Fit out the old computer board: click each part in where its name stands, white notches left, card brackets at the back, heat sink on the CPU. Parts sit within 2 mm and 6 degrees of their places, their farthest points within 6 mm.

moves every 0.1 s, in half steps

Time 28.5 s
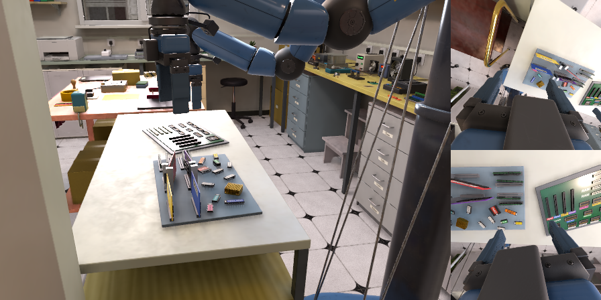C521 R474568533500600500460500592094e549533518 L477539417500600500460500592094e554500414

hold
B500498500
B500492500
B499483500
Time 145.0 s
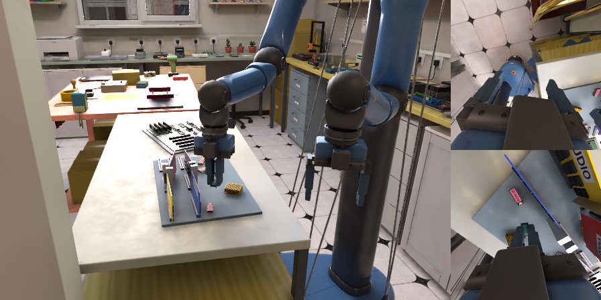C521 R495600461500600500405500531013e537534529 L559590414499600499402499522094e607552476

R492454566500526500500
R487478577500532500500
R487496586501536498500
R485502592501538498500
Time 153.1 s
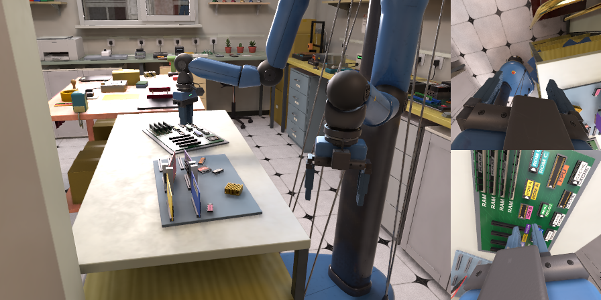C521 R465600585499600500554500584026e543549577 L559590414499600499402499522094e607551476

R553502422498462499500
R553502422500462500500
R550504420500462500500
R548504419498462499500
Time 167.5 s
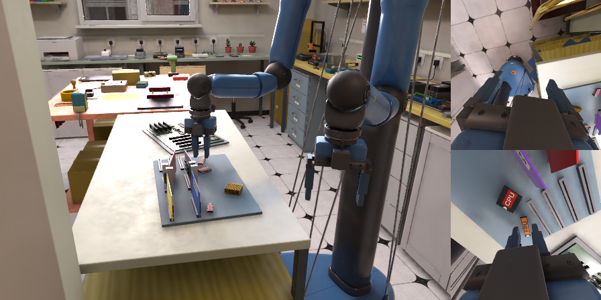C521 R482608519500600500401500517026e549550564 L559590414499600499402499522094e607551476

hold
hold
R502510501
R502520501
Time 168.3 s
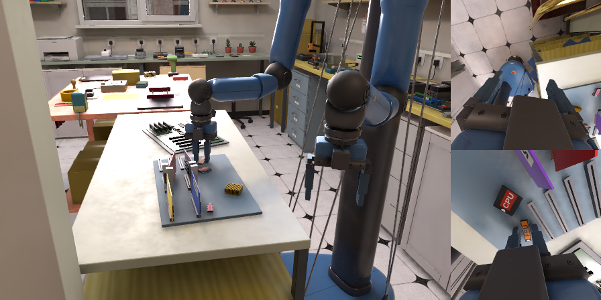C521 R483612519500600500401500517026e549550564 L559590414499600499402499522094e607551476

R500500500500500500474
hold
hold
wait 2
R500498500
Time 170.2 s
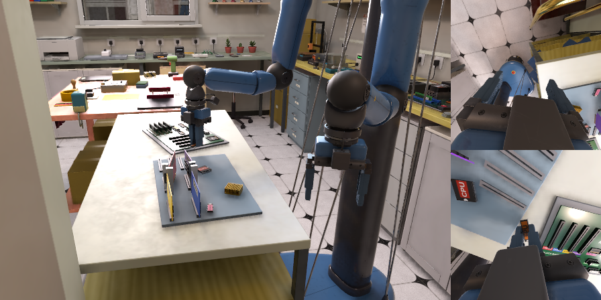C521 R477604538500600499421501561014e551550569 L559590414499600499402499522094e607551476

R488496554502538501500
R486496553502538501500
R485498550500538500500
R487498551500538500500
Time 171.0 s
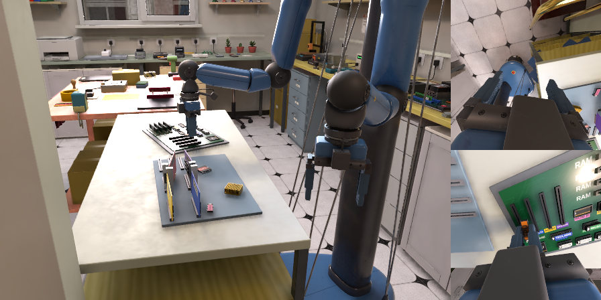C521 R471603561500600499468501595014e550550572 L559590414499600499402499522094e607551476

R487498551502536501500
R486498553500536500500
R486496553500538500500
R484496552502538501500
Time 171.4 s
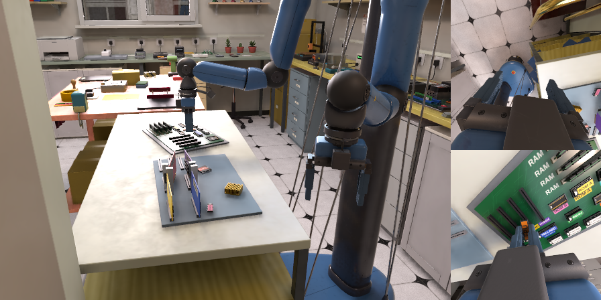C521 R468603573500600499497501600014e548550574 L559590414499600499402499522094e607551476

R485498550502536501500
R487500551500538500500
R487498551500538500500
R486498553500536500500
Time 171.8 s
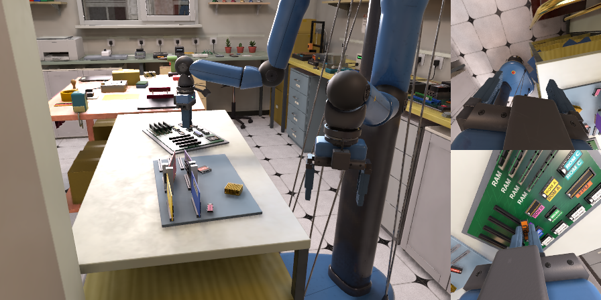C521 R464602584500600499525501597014e544549576 L559590414499600499402499522094e607551476

R486498553500536500500
R487500551500538500500
R484498552502538501500
R484498552503536499500
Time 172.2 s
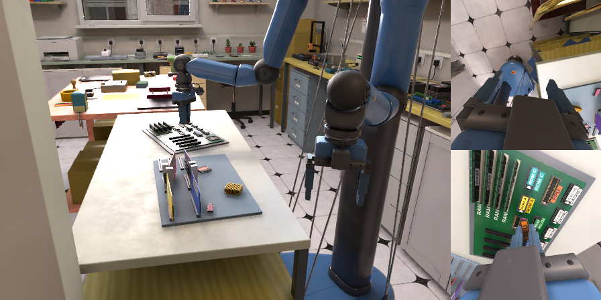C521 R461602596500600500552500585014e540548579 L559590414499600499402499522094e607551476

R487500551500536500500
R487500551500538500500
R485500550500538500500
R485500550500536500500
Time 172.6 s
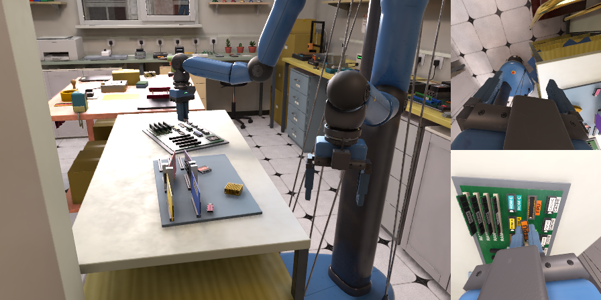C521 R458602606500600500572500569014e535546583 L559590414499600499402499522094e607551476

R489504545502532501500
R491510537502526501500
R493514526500518500500
R497516517500512500500
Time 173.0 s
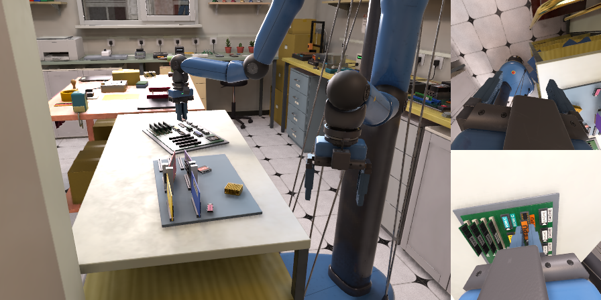C521 R456605614500600500584500553014e531544587 L559590414499600499402499522094e607551476

R497514508500508500500
R498508503
R499502502
hold
hold
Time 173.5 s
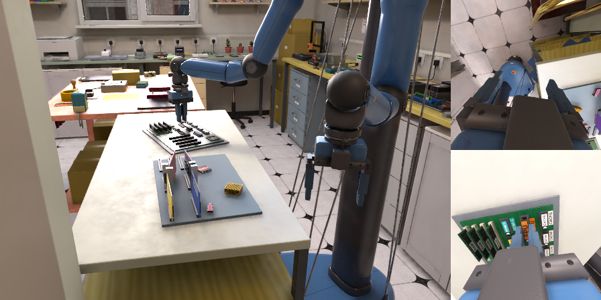C521 R455607615500600500586500550014e530544587 L559590414499600499402499522094e607551476

hold
R500510500
R500518500
R500516500
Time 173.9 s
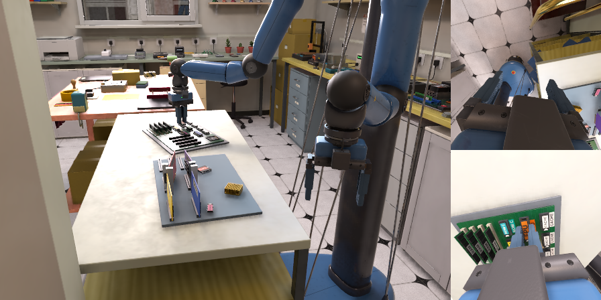C521 R456609615500600500586500550014e530544587 L559590414499600499402499522094e607552476

R500512500
R500506500
hold
hold
hold
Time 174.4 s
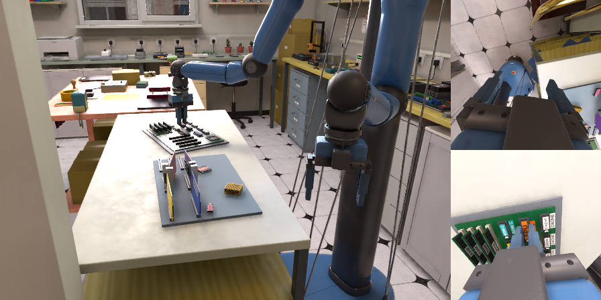C521 R456610616500600500586500551014e530544587 L559590414499600499402499522094e607551476

R500522500
R500538500
R500538500
R500540500
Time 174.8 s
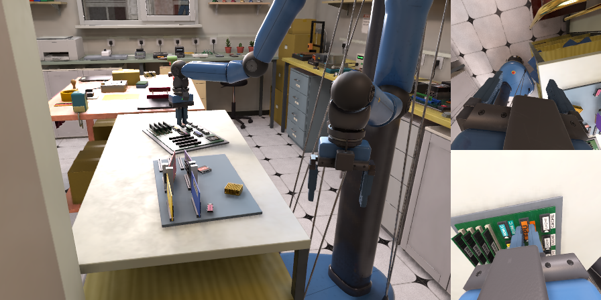C521 R456610615499600500586501551014e529543588 L560590413498600499402499522094e607551476

hold
hold
R500530500
R500522500
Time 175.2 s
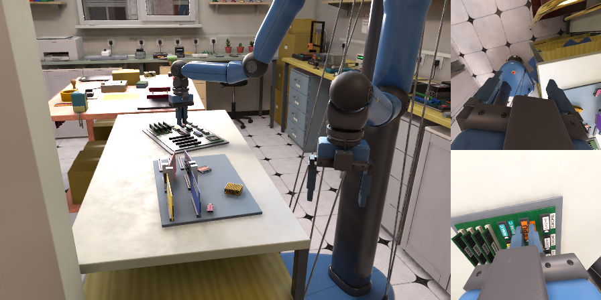C521 R456610615499600500586501551014e529544588 L560590414499600499402499522094e607551476

R500514500
R500508500
R500504500
R500500500
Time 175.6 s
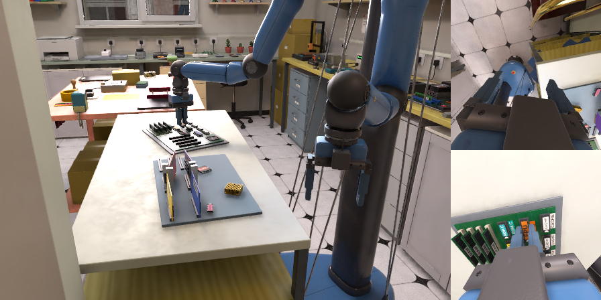C521 R456610615499600500586500551014e530544587 L559590414499600499402499522094e607552476

R500496500
R500494500500500500500
hold
hold
hold
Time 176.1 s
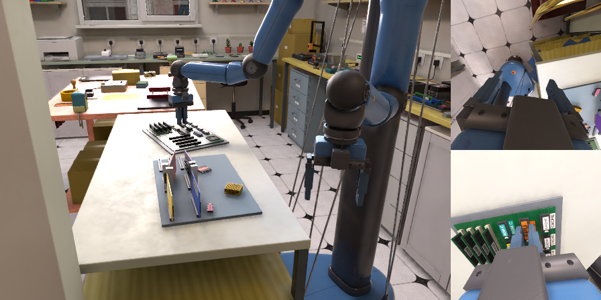C521 R456610616500600500586500551014e530544587 L559589414499600499402499522094e607552476

hold
hold
R500494500500500500510
R500494500500500500509
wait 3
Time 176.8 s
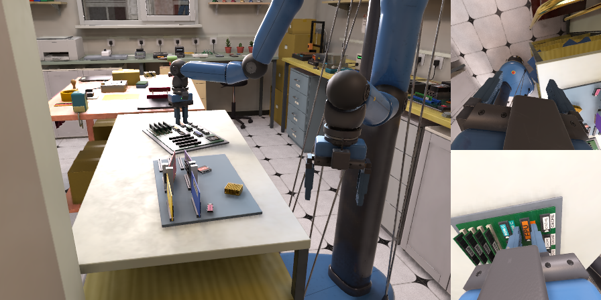C521 R455609616500600500586500551023e530544587 L559589414499600499402499522094e607551476

R503500499
R503498499
R500486500
R500472500
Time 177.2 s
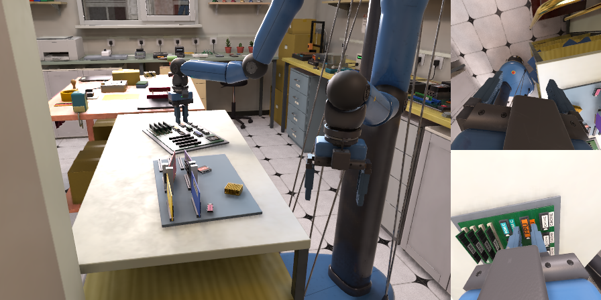C521 R455607616500600500586500551023e530544587 L559590414499600499402499522094e607551476

R500462500
R503462499
R503470499
R500482500
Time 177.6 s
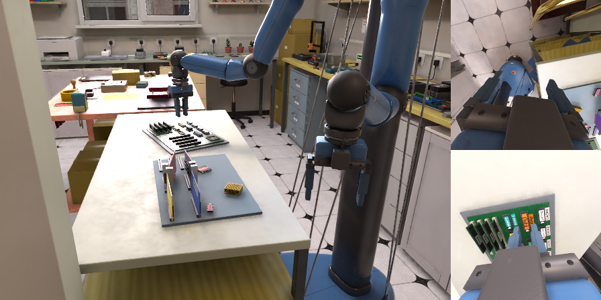C521 R456600615500600500586500551023e531544587 L559590414499600499402499522094e607551476

R499490502
hold
R500498500
hold
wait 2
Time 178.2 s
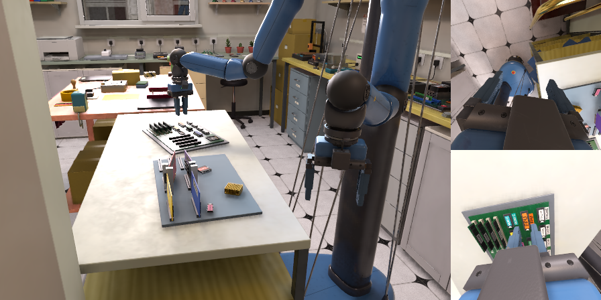C521 R456599616500600500586500551023e530544587 L559590414499600499402499522094e607551476

R500496500 L500496500
R500486500e500486500 L500484500e500486500
R500474500e500472500 L500474500e500472500
R500474500e500472500 L500474500e500472500
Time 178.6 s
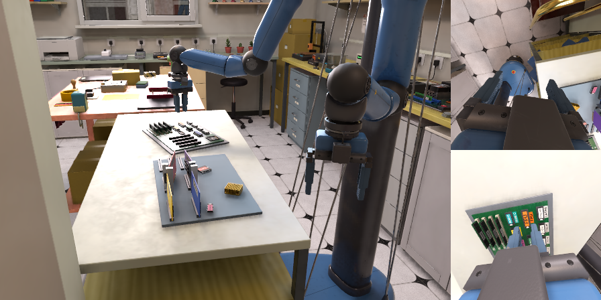C521 R455595616500600500586500551023e530541587 L559585414499600499402499522094e607548476

Re500486500 Le500486500
hold
hold
R500498500 L500498500
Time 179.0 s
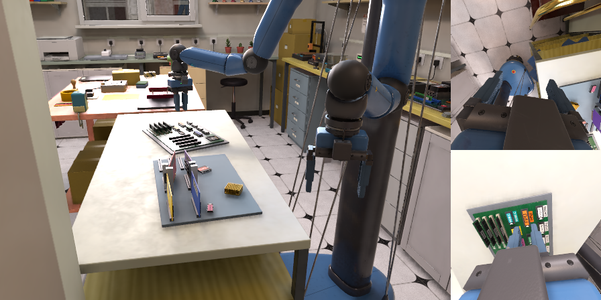C521 R455594616500600500586500551023e530539587 L559585414499600499402499522094e607547476

hold
hold
B502506500
B505520500
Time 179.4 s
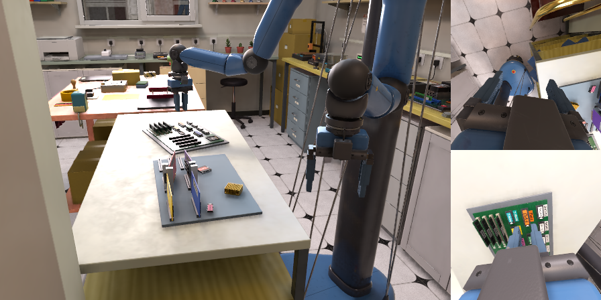C521 R456595615500600500586500551023e530539586 L559584413499600498402500522094e607547475

B508535500
B511546501
B513552501
B513551501
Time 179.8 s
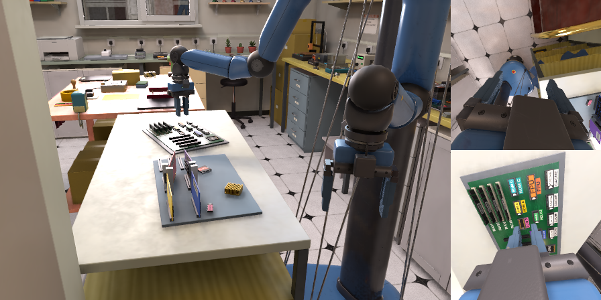C521 R459594592500600500586500551023e534539568 L563585391499600499402499522094e610547456

B510543500
B507530500
B503513500
hold
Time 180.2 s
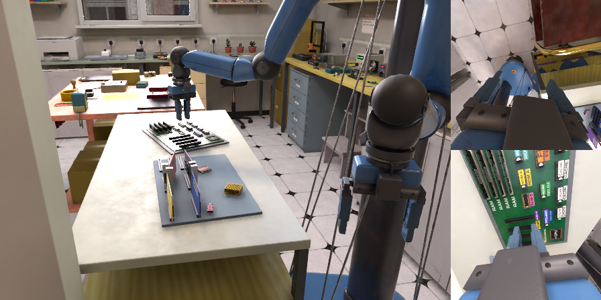C521 R461594580500600501586500551023e536539553 L565585378499600499402499522094e613547441

hold
hold
hold
hold
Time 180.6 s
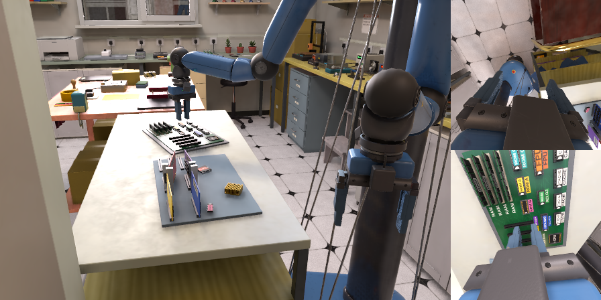C521 R461595583500600500586500551023e536539554 L565584382499600498402500522094e613547443

hold
hold
hold
hold
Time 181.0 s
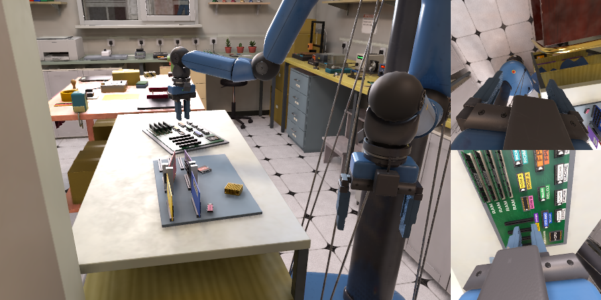C521 R461594581500600500586500551023e536539553 L565585380499600499402499522094e613547442

R504498490500500500526
R510492469
R518490438
R524494416
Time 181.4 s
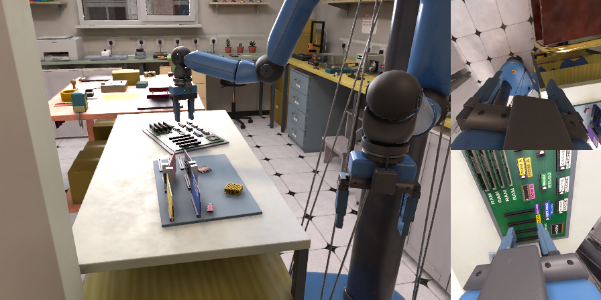C521 R464593572500600500586500551049e539541550 L565585380499600499402500522094e613547442

R529502405
R531510401498498499500
R529514400498494499500
R528514402500492500500
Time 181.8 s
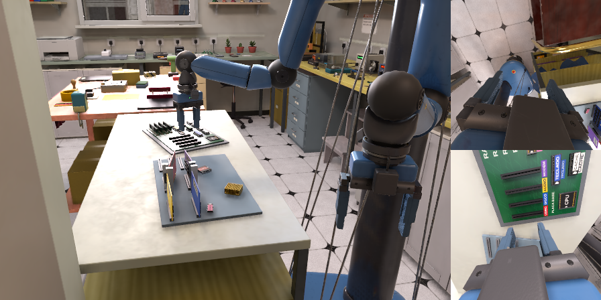C521 R470595550500600501585500553049e549544543 L565585380499600499402499522094e613547442

R529516400500492500500
R530516399497492501500
R530518399497492501500
R529520400500492500500
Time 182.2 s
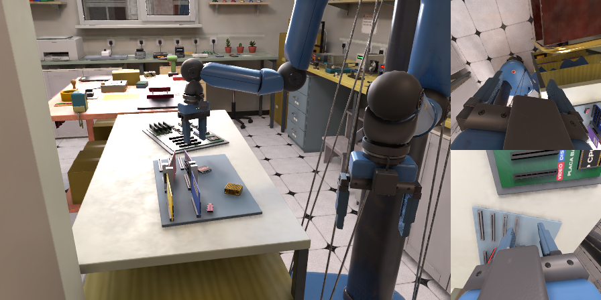C521 R477599528499600501581500558049e556546539 L565585380499600499402499522094e613547442

R528524402
R526526405
R523524418
R520522434
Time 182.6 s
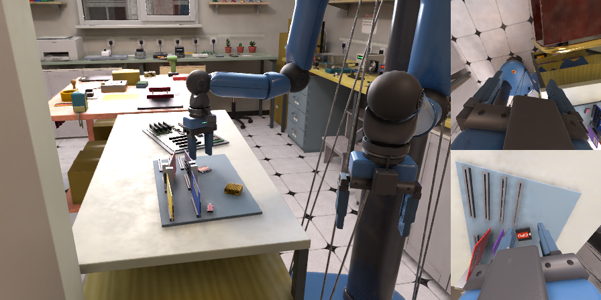C521 R483604508500600501580500559049e558546536 L565585380499600499402499522094e613547442

R512518454
R508516472
R504512486
R501506494
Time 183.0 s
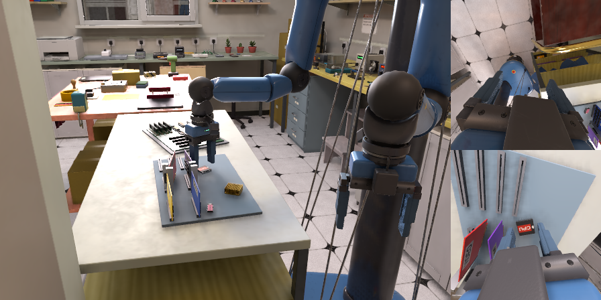C521 R485608503500600501581500559049e558546535 L565585380499600499402499522094e613547442

R499502497
hold
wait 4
R501500498
hold
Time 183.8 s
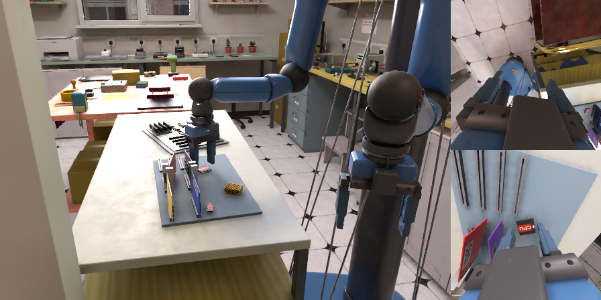C521 R485608502500600500580500559049e557546535 L565585380499600499402499522094e613547442

hold
hold
R500510500498498499500
R502520501
R502518501
